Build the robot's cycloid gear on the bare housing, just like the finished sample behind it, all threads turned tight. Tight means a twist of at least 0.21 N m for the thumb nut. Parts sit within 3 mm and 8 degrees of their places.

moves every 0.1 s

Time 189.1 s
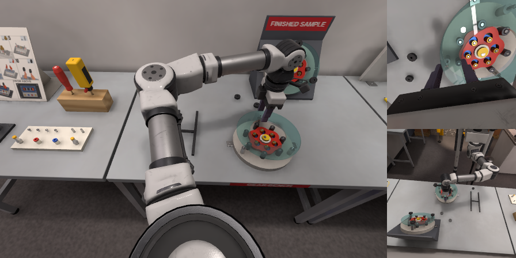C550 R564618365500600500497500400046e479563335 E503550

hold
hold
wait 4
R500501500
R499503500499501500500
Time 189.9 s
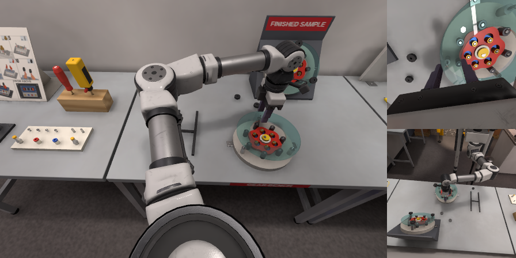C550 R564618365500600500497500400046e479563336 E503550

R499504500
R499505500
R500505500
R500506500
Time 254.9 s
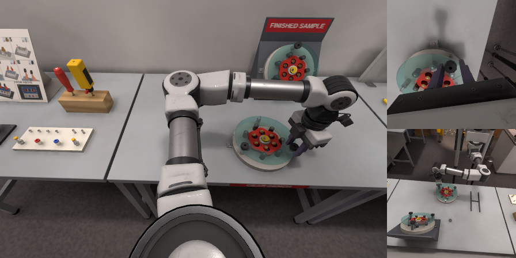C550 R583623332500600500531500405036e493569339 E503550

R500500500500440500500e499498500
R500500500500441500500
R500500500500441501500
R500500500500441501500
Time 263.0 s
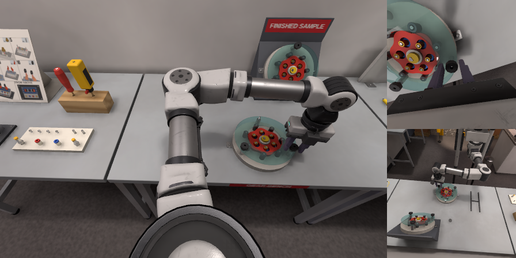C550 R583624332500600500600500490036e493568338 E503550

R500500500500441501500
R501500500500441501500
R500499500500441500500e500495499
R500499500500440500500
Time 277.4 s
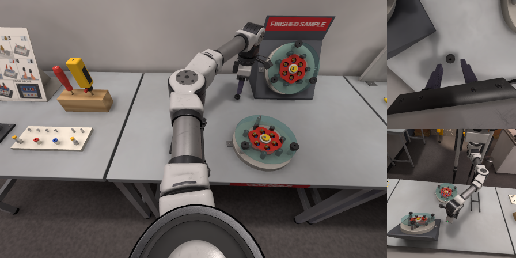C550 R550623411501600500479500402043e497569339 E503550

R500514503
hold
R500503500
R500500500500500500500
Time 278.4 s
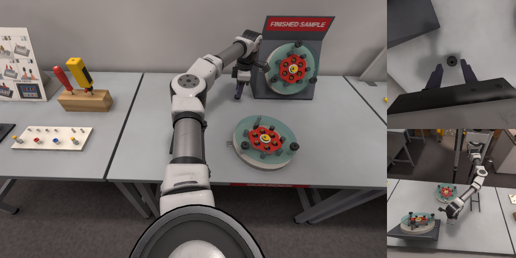C550 R551629411500600500487500401043e497572339 E503550

R500517500
R500514500
R500508500
hold
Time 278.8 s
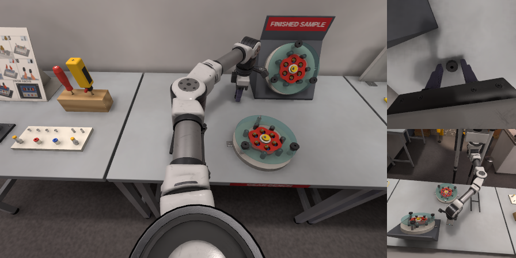C550 R551634411500600500487500401043e497574339 E503550

hold
R500500500500500500460
R500500500500500500460
R500500500500500500460
R500500500500500500460
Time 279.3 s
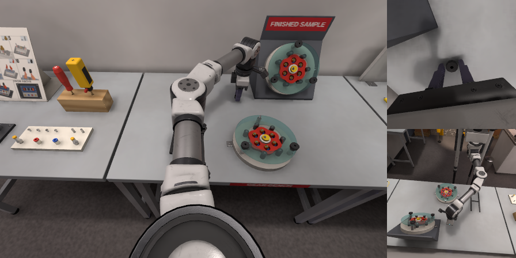C550 R551634411500600500487500401027e497574339 E503550

hold
hold
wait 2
R500492500
R501482499
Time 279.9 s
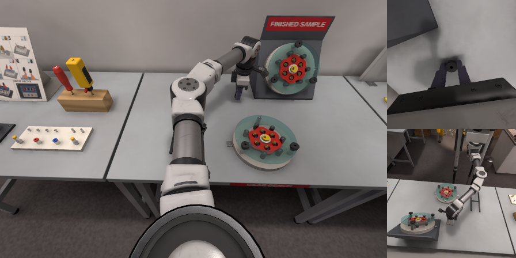C550 R551632411500600500487500401026e497574339 E503550

R501470497
R502464493500498500500
R505463483500490500500e488483498
R509468470499480500500e481487497
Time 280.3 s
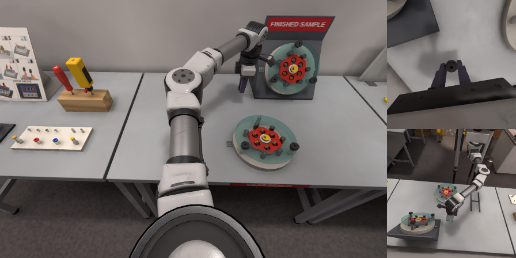C550 R552619406501600501496501400026e494567339 E503550

R512478459499475500500
R514489453499473500500
R515497450499473501500
R515500450499473500500
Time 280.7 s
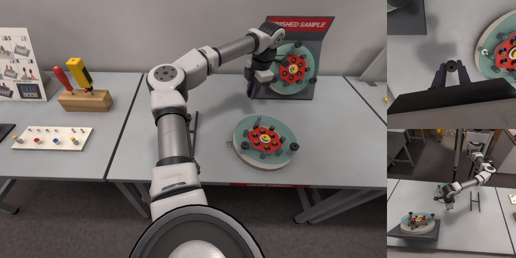C550 R558614388500600501533501405026e485564337 E503550

R514502452499473500500
R513503456499473500500
R511505464499473500500
R508507473499475500500
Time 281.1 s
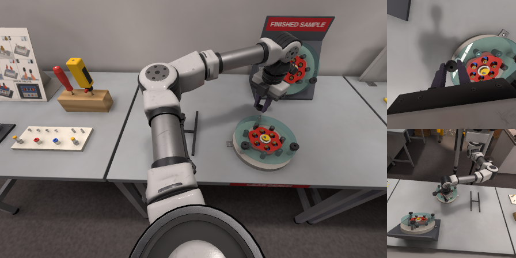C550 R563616371500600501565501424026e481563336 E503550

R505507485499484500500
R502506493
R501504498500499500500
hold
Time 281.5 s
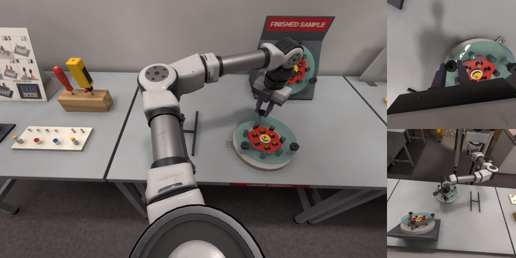C550 R564618368500600500572500431026e480564336 E503550

hold
R500500500
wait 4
R500501499
R499503499
R499505499
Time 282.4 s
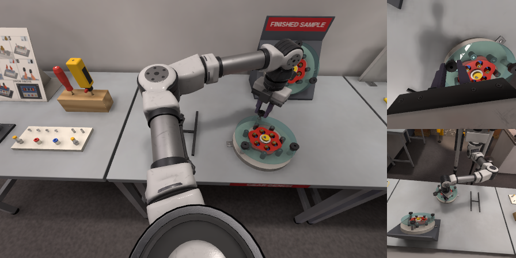C550 R564618368500600500572500431026e480564336 E503550

R500506500
R501506500
hold
R500501500
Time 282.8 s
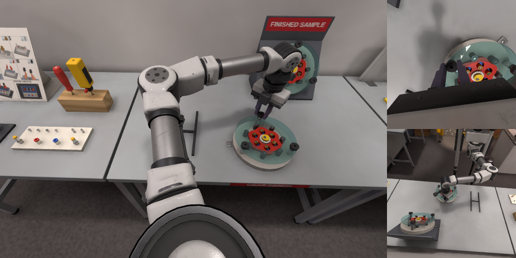C550 R564620368500600500572500431026e480565336 E503550

hold
hold
R500501500500522500500
R500501500500543500500
R500501500500554500500
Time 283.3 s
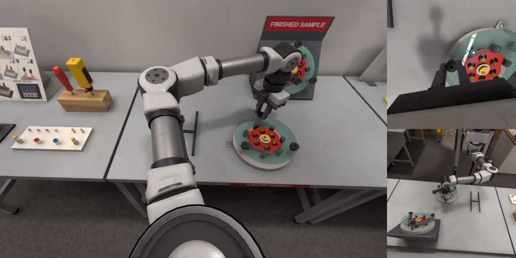C550 R564620368500600500542500409026e480565336 E503550

R500501500500555499500
R500501500500556499500
R500501500500556500500e501508501
R500501500500555500500
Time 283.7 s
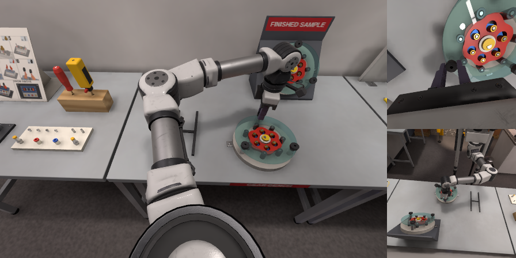C550 R564620368500600500465500406026e480567336 E503550

R500501500500555500500
R500501500500555500500
R500501500500555500500
R500501500500555499500
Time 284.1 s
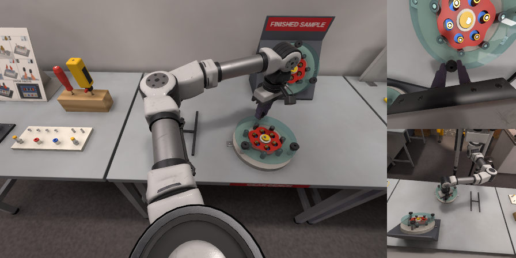C550 R564620368500600500410500457026e480569336 E503550

R500501500500556499500
R500501500500556500500
R500501500500555500500
R500501500500555500500
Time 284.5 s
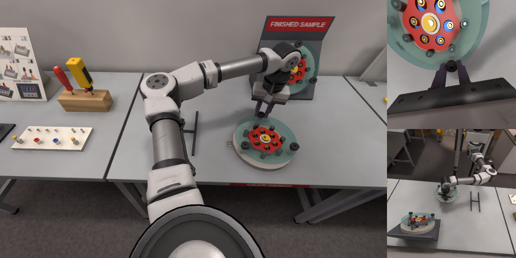C550 R564620368500600499405500533025e480570337 E503550

R500501500501555500500
R500501500500556499500
R500501500500552499511
R500501500500534500500
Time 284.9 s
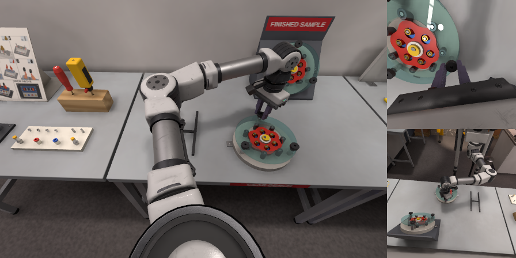C550 R564620368500600500452500588025e480570337 E503550

hold
R500501500500502500500
hold
hold
hold
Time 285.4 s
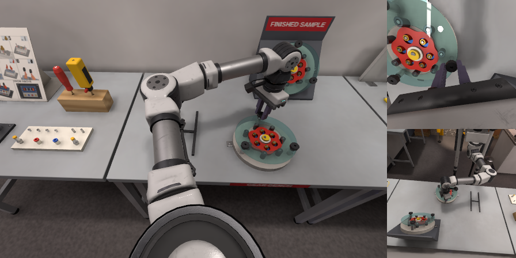C550 R564620368500600499457501590025e480570337 E503550

hold
hold
hold
hold
hold
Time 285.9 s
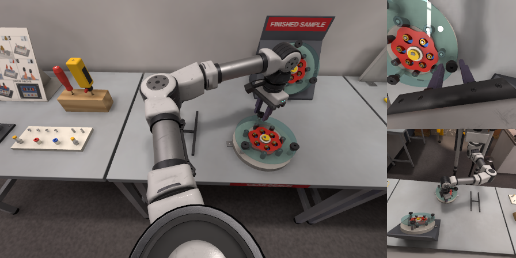C550 R564621368500600499457500590036e480570337 E503550

R500500500500477500500e500502500
R500500500500454500500
R500500500500442500500
R500499500500441500500
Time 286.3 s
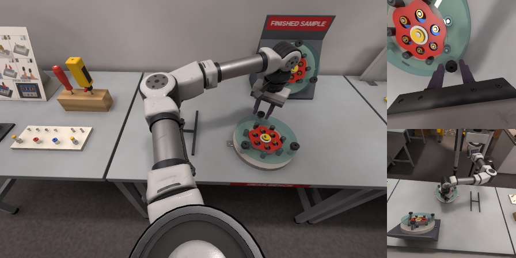C550 R564620368500600500413500549036e480570336 E503550

R500500500500440500500
R500500500500440500500e499501500
R500500500499441500500
R501500500499441500500
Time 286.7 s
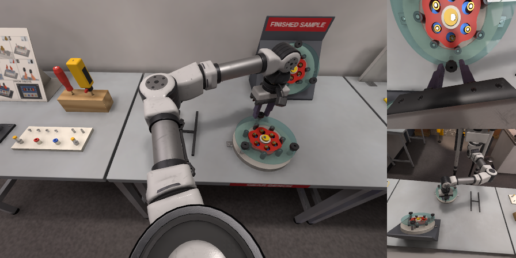C550 R564621368501600500405501468036e480570336 E503550

R500501500500441501500
R500500500500440501500
R500500500500440500500
R500500500500441500500
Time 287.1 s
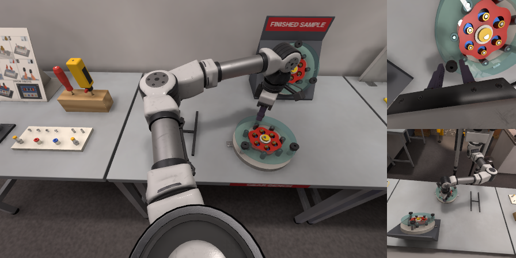C550 R564621368500600500452500412036e480568336 E503550

R500500500500441500500
R500500500500441500500
R500500500500441500500
R500500500500441500500e500500500
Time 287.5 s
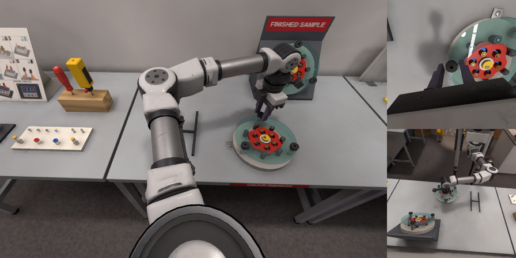C550 R564621368500600500532500405036e480566336 E503550

R500500500500440500500
R500500500500440500500
R500500500500441500500
R500499500500441500500
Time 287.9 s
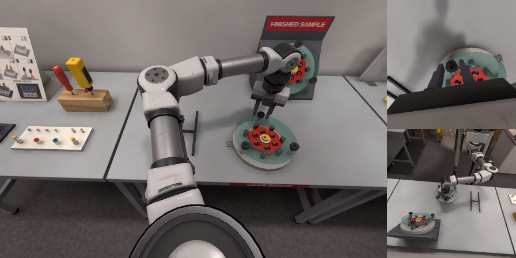C550 R564621368500600500595500470036e480565336 E503550

R500500500500441500500
R500500500500440500500
R500500500499440500500
R500499500499441500500
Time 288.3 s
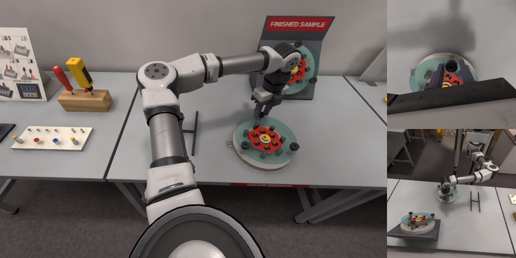C550 R564620368500600500586500551036e480562336 E503550

R500500500500441501500e500495499
R500500500500441501500
R500500500500441500500
R500500500500444500500
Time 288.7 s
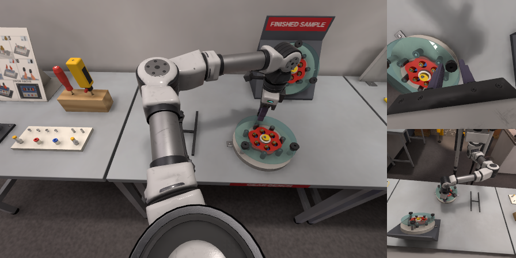C550 R564620368500600500521500598036e480559335 E503550

R500500500500463500500
hold
hold
R500500500500500500464
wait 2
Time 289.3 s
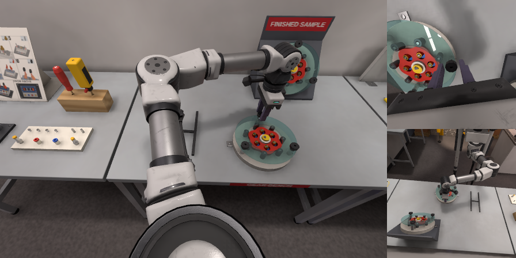C550 R564620368500600500498500600036e480558335 E503550

hold
hold
hold
hold
hold
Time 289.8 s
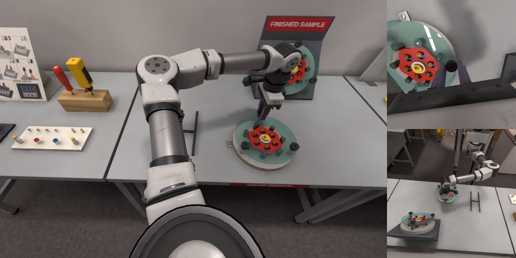C550 R564620368500600500498500600027e480558335 E503550

R500500500500523500500
R500500500500547500500
R500500500500559500500
R500500500500559500500
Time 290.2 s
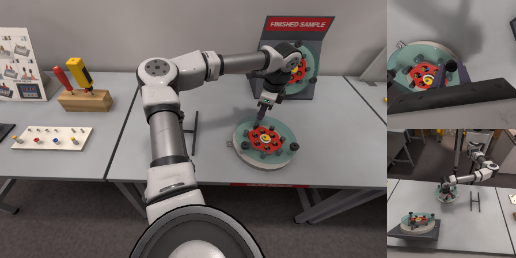C550 R564620368500600500557500582027e480560335 E503550

R500500500500559500500e498510501
R500500500500559500500
R500500500500559500500
R500500500500559500500
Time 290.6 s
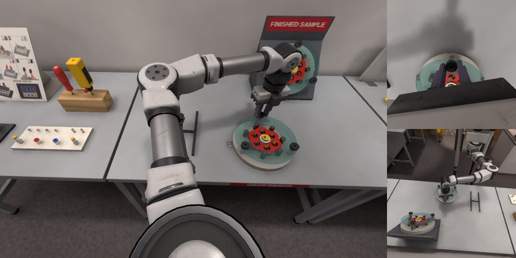C550 R564621368499600500599501514027e480563336 E503550

R500500500500560500500
R500500500500560499500
R500500500500559499500
R500500500500559500500
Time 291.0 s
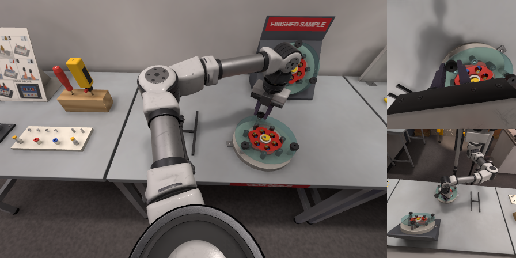C550 R564621368500600500577500436027e480565336 E503550

R500500500500559500500
R500500500500559499500
R500500500500560499500
R500500500500560500500
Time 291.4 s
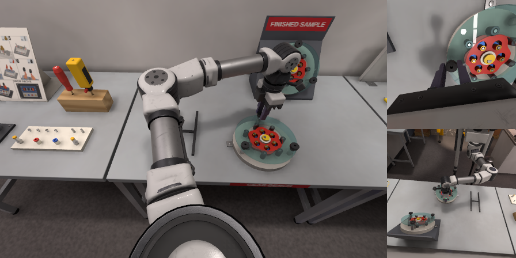C550 R564621368500600500504500400027e480566336 E503550

R500500500500559500500e501508501
R500500500500559500500
R500500500500559500500
R500500500500560500500
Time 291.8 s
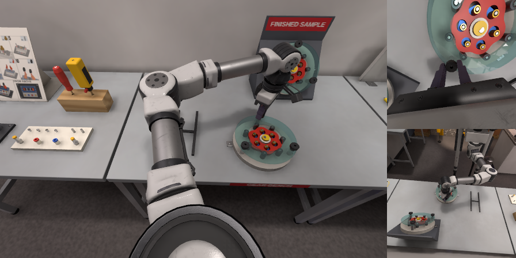C550 R564621368500600500429500430027e480569336 E503550

R500500500500560500500
R500500500500559500500
R500500500500559499500
R500500500500559499500
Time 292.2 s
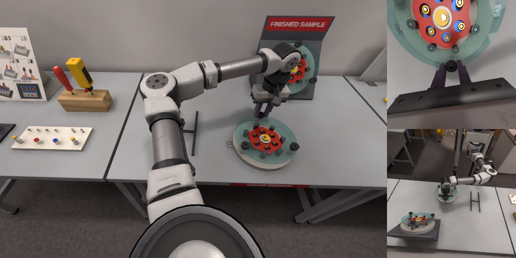C550 R564621368500600500400500506027e480569336 E503550

R500500499500559500500
R500500499500559500500
R500500500500560500500
R500500500500556500510
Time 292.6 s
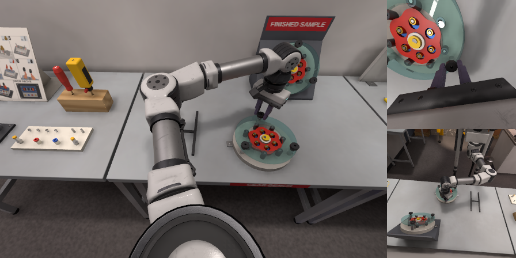C550 R564621368500600500437500578027e480570337 E503550

R500500500500536500509
R500500500500515500500
hold
hold
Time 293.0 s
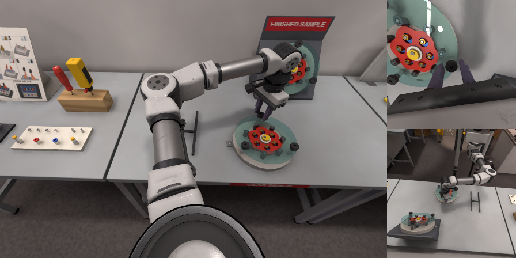C550 R564621368500600500456500590036e481570337 E503550

hold
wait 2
R500500500500477500500e499505500
R500500500500453500500
R500501500500441500500
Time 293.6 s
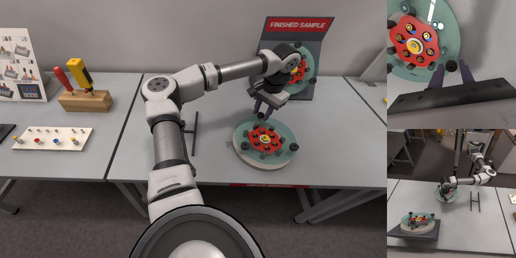C550 R564621368500600500431500572036e480572337 E503550

R500501500500441500500
R500500500500441500500
R500499499500441500500
R500500500500441500500
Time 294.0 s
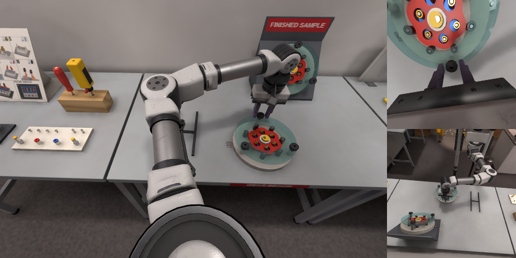C550 R564621368500600500400500497036e480571337 E503550

R500500500500440500500
R500500500500440500500
R500500500500441500500
R500500500500441500500
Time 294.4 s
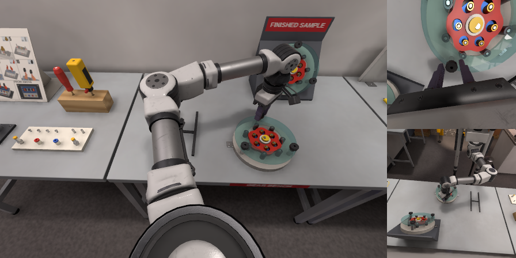C550 R564621368500600500435500424036e480569336 E503550

R500500500500441500500
R500500500500440500500
R500500500500440500500e501499500
R500500500500441500500
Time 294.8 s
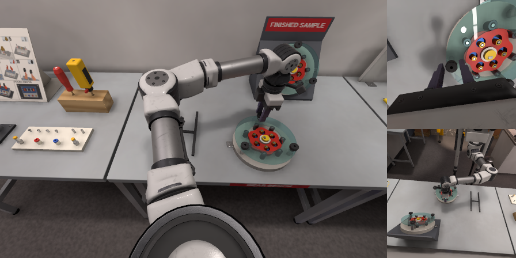C550 R564621368500600501513501401036e480567336 E503550

R500500500500441500500
R500499500500441500500
R500500500500441500500
R500500500500441500500
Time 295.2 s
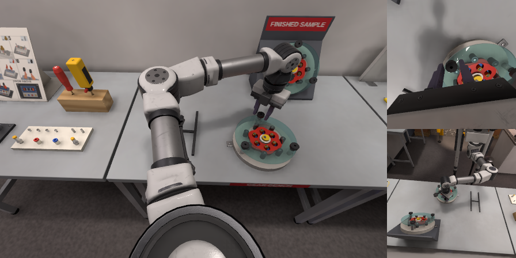C550 R564621368500600500582501443036e480565336 E503550

R500500500500440500500
R500500500500440500500e501497500
R500500500500441500500
R500500500500441500500
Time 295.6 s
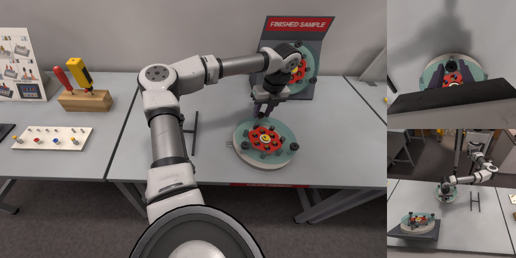C550 R564621368500600500597500523036e480563336 E503550

R500500500500441500500
R500500500500440500500
R500500500500440500500
R500500500499441500500
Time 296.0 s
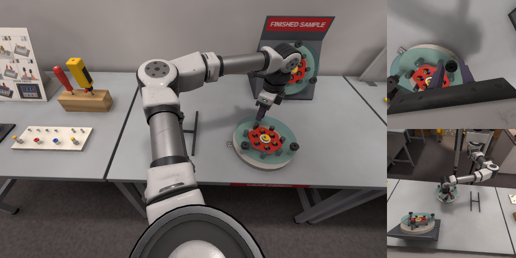C550 R564621368500600500548500588036e480560335 E503550

R500499500499445500500e500495499
R500499500500464500500
R500500500500485500500
hold
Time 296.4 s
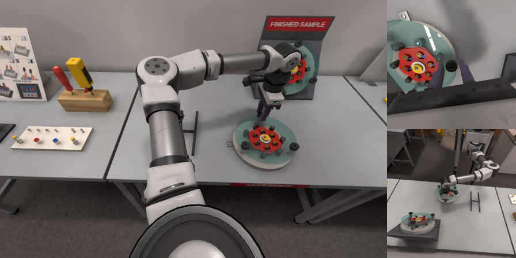C550 R564621368500600500497500600036e480559335 E503550

R500501500500500500464
hold
R500500500
hold
hold
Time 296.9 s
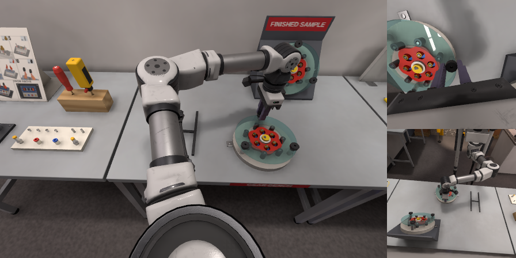C550 R564621368500600500497500600027e480559335 E503550

hold
hold
hold
R500500500500523500500
R500500500500547500500
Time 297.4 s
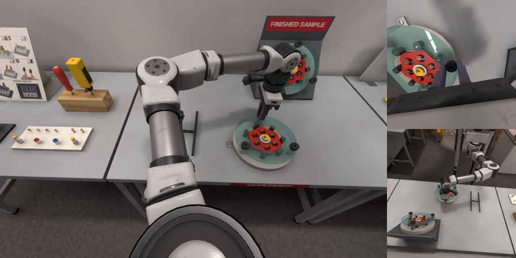C550 R564621368500600500518500598026e480559335 E503550

R500500500500559500500
R500500500500559500500
R500500500500559500500
R500500500500559500500e499509501
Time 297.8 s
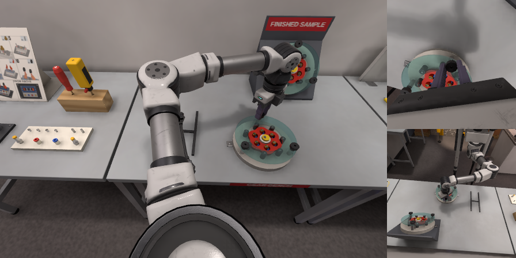C550 R564621368499600500585501553026e480561336 E503550

R500500500500559500500
R500500500500560499500
R500500500500560499500
R500500500500559499500
